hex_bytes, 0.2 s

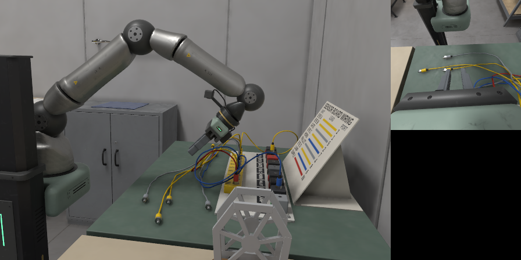R 1 261 966, -70 71 7, 10 0 99, 24. Base. Camera 413, 1 21 98, 100 -3 0

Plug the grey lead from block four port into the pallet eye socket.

86E8118A09537B06AEC78800800800
